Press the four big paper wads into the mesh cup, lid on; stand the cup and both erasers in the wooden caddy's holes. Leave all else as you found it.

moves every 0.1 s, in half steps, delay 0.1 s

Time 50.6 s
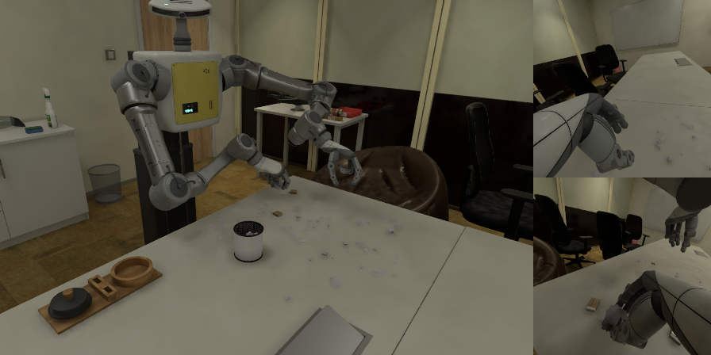C521 R518633577521592534592493462028t514526635i525569635m507572636r489544568e429609503 L570605520505590456400508505038t514477634i526422635m507422635r489456571e563551629

R502480482500504500500
R506460462500510500500
R511450437500520500500
R515450415500528500500e501484476
R518450404500530502500e504480470
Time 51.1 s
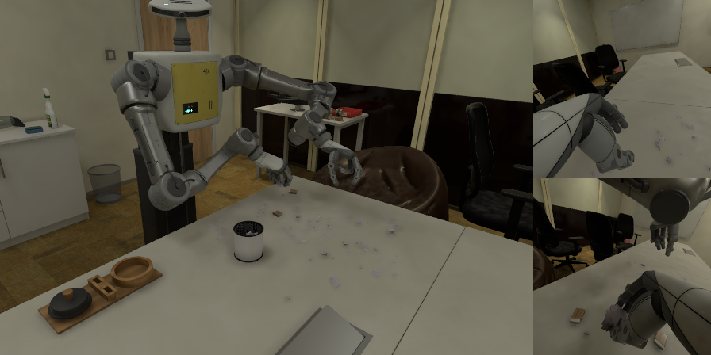C521 R521623564525592531586493450028t514526635i525569635m507572636r489544568e429607499 L570605520505590456400508505038t514477634i526422635m507422635r489456571e563551629

R518448402500532500500e506480473
R515452399498532500500e501482474
R507458397498532500500e495484474
R497466395498534500500e485486472
R488476391498534502500e477488471
